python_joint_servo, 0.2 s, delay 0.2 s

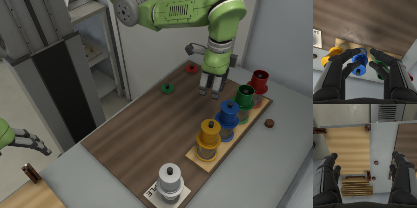R joints 22 -41 66 91 115 154 2, 344 -305 214, 0 0 -100, 0 100 0, 126, tips 18 -74 147, 18 74 147, -18 74 147, -18 -74 147. L joints 3 0 40 72 123 144 46, 516 222 184, 1 0 -100, -28 96 0, 21, tips 19 19 147, 18 -18 147, -18 -19 146, -18 19 146. Torso joints 847. Base. Camera 786 -260 702, -50 46 -73, 72 70 -5
right.servo_j([0.388, -0.723, 1.150, 1.583, 1.999, 2.694, 0.039])
right.gripper.move(0.126)
right.move_thumb(0.018, -0.074, 0.147)
right.move_index(0.018, 0.074, 0.147)
right.move_middle(-0.018, 0.074, 0.147)
right.move_ring(-0.018, -0.074, 0.147)
left.servo_j([0.056, -0.005, 0.699, 1.249, 2.151, 2.508, 0.807])
left.gripper.move(0.021)
left.move_thumb(0.019, 0.019, 0.147)
left.move_index(0.018, -0.018, 0.147)
left.move_middle(-0.018, -0.019, 0.146)
left.move_ring(-0.018, 0.019, 0.146)
torso.move(0.847)
base.move(0.000, 0.000, 0.000)

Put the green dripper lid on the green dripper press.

right.servo_j([0.387, -0.718, 1.146, 1.581, 2.000, 2.692, 0.042])
left.servo_j([0.115, -0.308, 0.683, 1.518, 2.213, 2.424, 0.812])
left.gripper.move(0.022)
left.move_thumb(0.019, 0.019, 0.146)
left.move_index(0.018, -0.019, 0.147)
